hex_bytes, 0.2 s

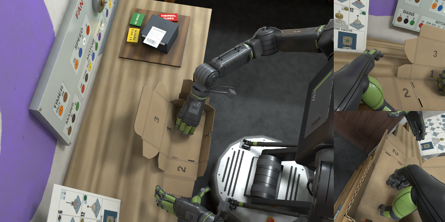R 97 1155 442, -11 99 2, -31 -1 -95, 49, tips 15 14 124, 21 78 125, 4 79 126, -12 80 122, -27 82 109. L 58 1109 203, -9 58 81, 99 12 3, 96, tips 15 36 106, 21 -130 107, 4 -131 108, -13 -131 105, -31 -125 83. Base. Camera 1973, 1 92 39, 100 -1 0

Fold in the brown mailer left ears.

8007FC8008008008007698008008008008008008008008008008008008008008007B585F9658547E878E000800800800800800800800800800800800800800800800800800800
